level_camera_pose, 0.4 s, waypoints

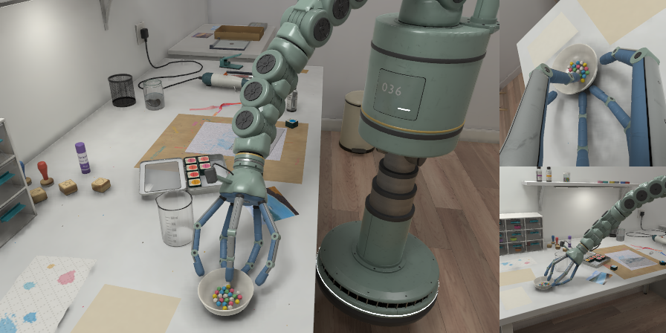R -31 531 513, -15 67 -72, 13 74 66, 24, tips 0 -18 193, 52 -17 192, 11 15 191, -11 15 191, -52 -17 192. Camera 553, 0 51 86, 100 0 0
R492633378485567428513574566024t500500500i500500500m500500500r500500500l500500500

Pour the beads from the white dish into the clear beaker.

R492634378485567428513574566000t500517496i488504500m494492501r506492501l512504500
